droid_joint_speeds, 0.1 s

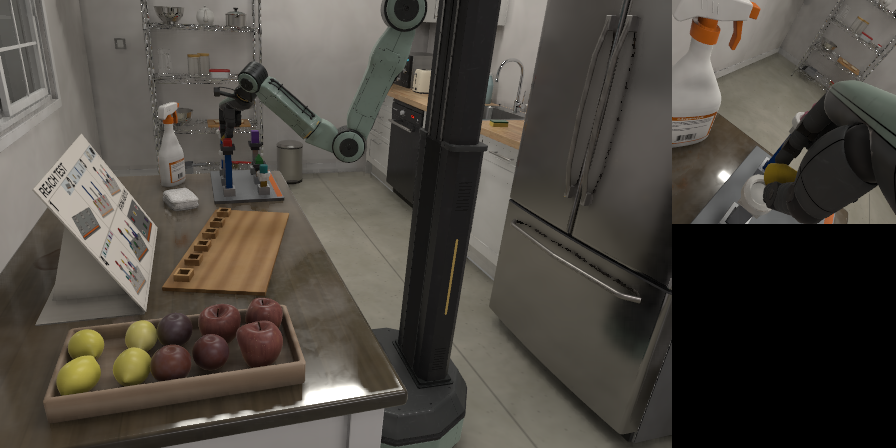R joints 12 14 116 -37 -98 51, 572 -231 1091, 16 -11 -98, 21 -97 15, 10, tips 19 36 149, 21 75 150, 8 54 76, -14 51 67. Torso joints 780. Base. Camera 609 1398 1462, -23 -89 -39, -97 23 4

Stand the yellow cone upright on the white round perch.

[-0.03, 0.22, -0.24, -0.08, -0.21, -0.67, 1.00, 0.000, 0.000, 0.000, 0.000, 0.000, 0.000, 0.000, 0.000, 0.000, 0.000, 0.000, 0.000, 0.000, 0.000, 0.000, 0.00]
